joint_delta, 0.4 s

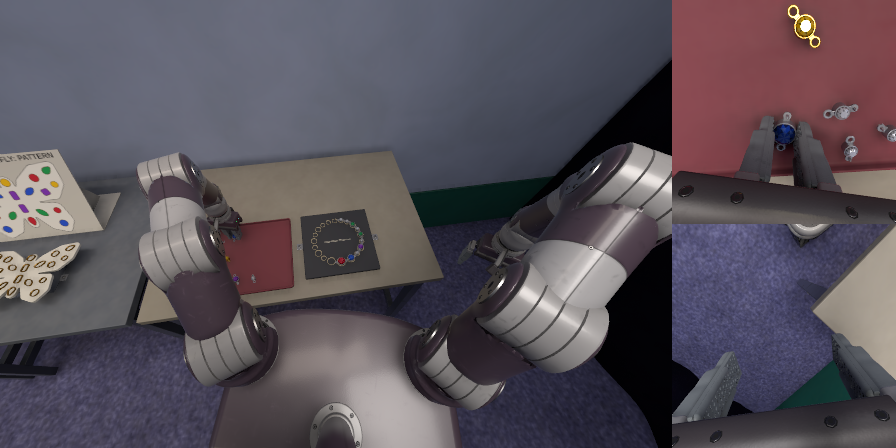R joints 37 16 29 108 0 26 -13, 326 -390 138, 0 0 -100, 43 91 0, 94. L joints 30 49 28 74 0 31 -33, 447 413 19, -1 -1 -100, 5 100 -1, 23. Torso joints 748. Base. Camera 13 5 791, 55 4 -83, 7 -100 0

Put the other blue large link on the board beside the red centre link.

R500500500500500500499500 L500487499508499507500497
